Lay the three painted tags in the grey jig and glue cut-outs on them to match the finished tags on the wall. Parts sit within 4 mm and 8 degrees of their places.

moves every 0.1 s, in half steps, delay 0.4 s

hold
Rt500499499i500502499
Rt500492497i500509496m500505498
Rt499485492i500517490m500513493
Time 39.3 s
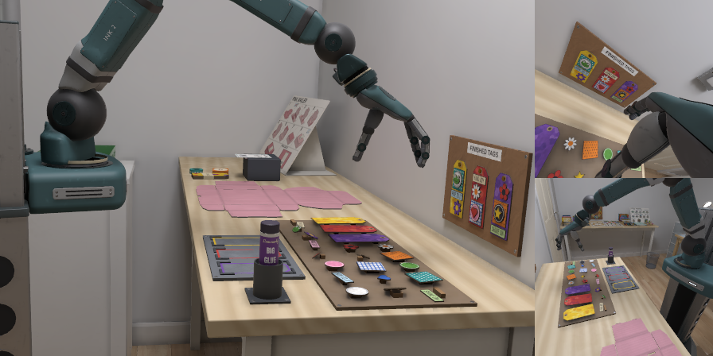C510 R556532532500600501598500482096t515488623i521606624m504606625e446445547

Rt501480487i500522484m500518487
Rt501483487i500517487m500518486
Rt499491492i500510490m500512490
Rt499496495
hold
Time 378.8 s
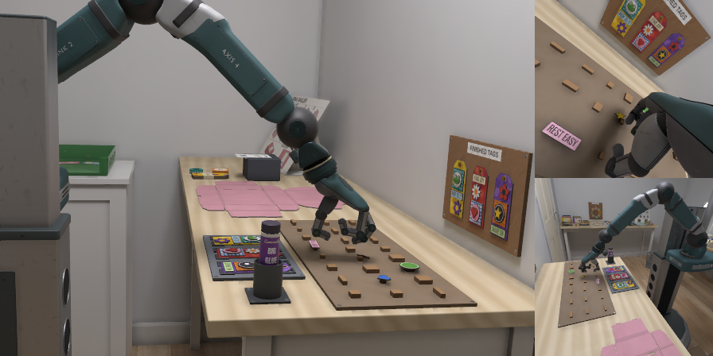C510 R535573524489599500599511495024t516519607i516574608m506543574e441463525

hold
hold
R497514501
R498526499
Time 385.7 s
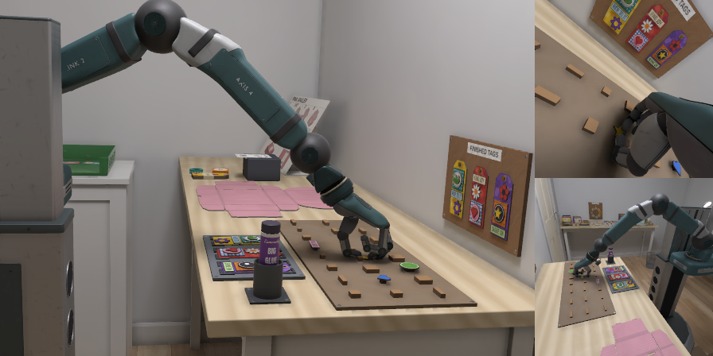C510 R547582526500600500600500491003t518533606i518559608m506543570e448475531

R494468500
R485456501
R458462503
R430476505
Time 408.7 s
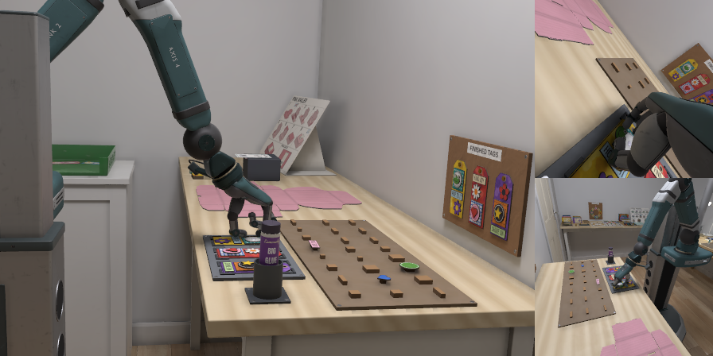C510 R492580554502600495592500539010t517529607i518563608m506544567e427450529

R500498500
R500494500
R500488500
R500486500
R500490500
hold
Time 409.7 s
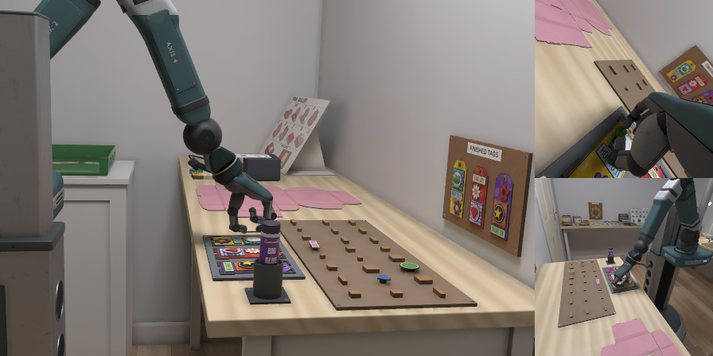C510 R492578554502600495592500539010t517529607i518563609m506544567e425448528

R463498552500484500500i501496498m500500501
R455498562500480500500
R451500567500480500500
R452502565500480500500
R462512550500484500500
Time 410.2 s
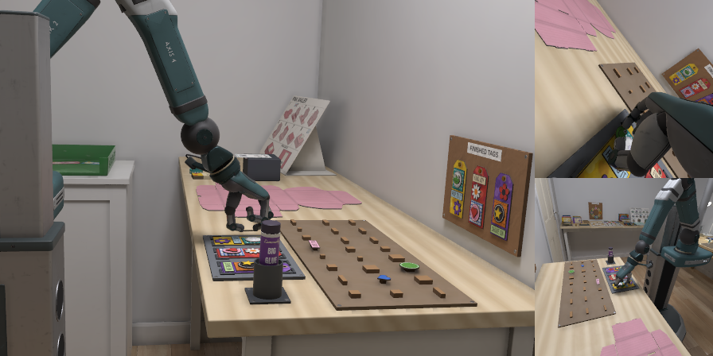C510 R490578557502600495591500542010t517529607i518563609m506544567e424448530

R475522533500490500500
R488524519
R497516507
R499510502
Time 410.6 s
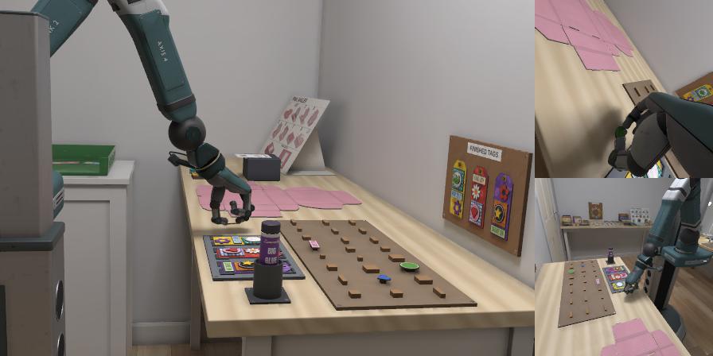C510 R480578570503600494584500555010t517528607i518563608m506544568e420447535

R497508501
hold
hold
hold
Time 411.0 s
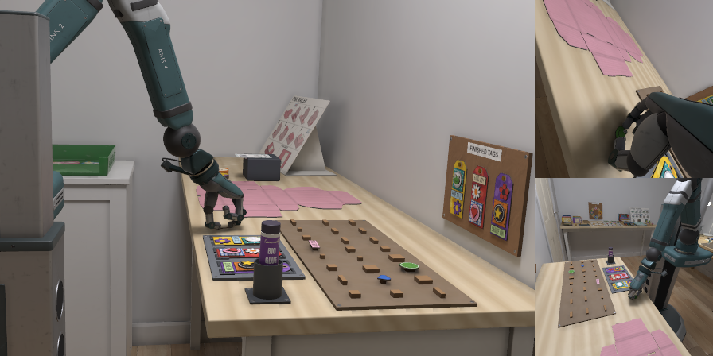C510 R477582575504600494581501559010t517528607i518563608m506544568e422449539

Rt500500499i500498499
Rt500499500i500499500
Rt500498500i500502500
Rt500496500i500505500
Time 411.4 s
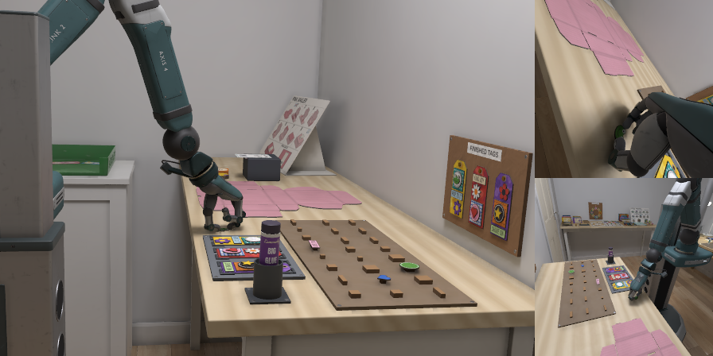C510 R477583575504600495581500559010t517528607i518563608m506544568e422450539

Rt499491501i499513500m500500502
Ri498513500m500499504
Rt499496500i498511500m500499504
Ri499507499m500500503
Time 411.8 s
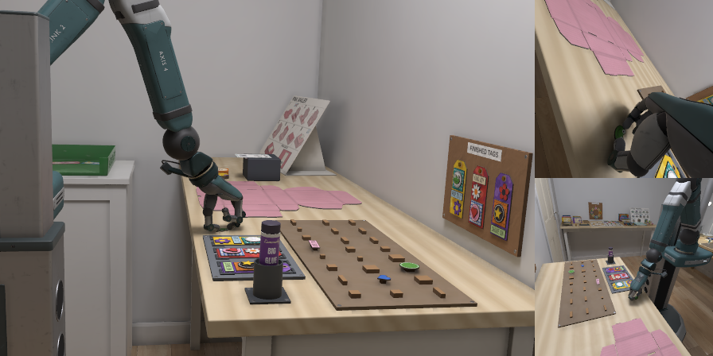C510 R477583575503600494581500559012t517527607i518563608m506544568e422450539

R502496501t500500499m500500502
R502488501i500501500
R500480500i500496501m500500501
R498476499i500495501
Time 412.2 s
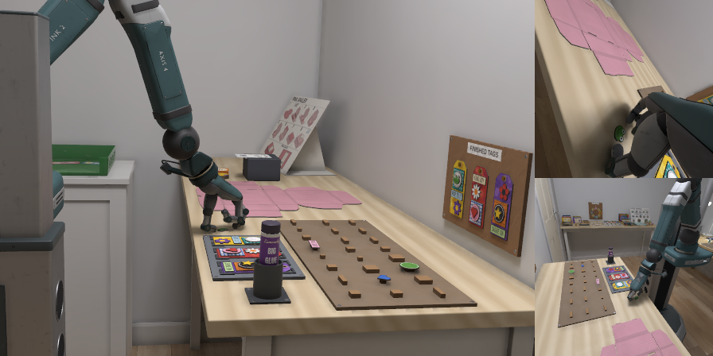C510 R477583575504600495581500559026t516519607i516577607m506543572e422450539

R500480500
R500490500
hold
hold
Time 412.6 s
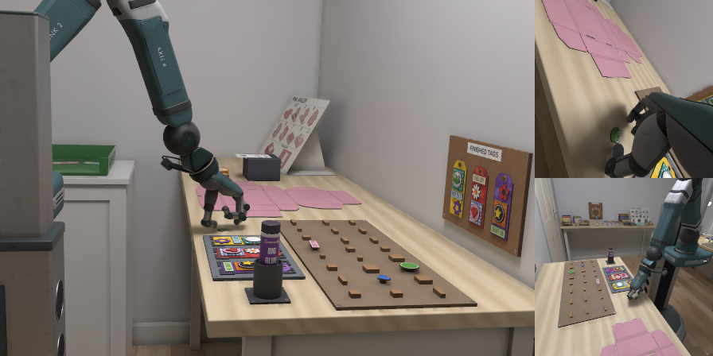C510 R477580575504600495581500559026t516519606i516577607m506543574e421448538

R497500492500504504500
R493500485499508508500
R489500479500512513500
R486502475499514515500
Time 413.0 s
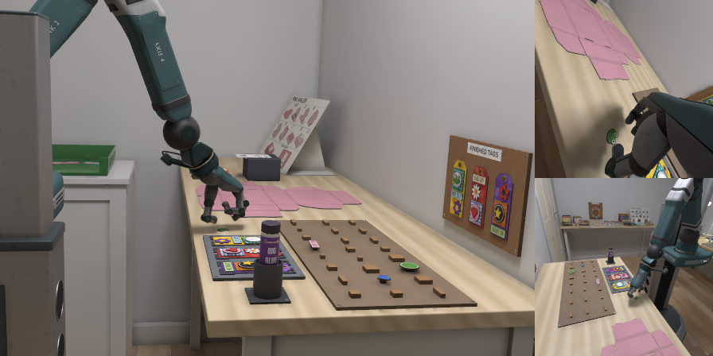C510 R477578575503600494581500559025t516519606i516575608m506544574e419447537

R490508477499514515500
R494516483498510510500
R497518492
R499514497499502502500
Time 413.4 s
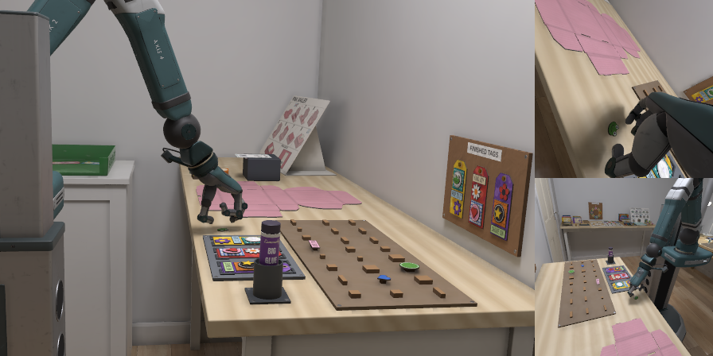C510 R475578571496600494585506553025t516519606i516575608m506544574e418446536

R498510499
R500508500
R498504506500498500500
R495502513500496500500
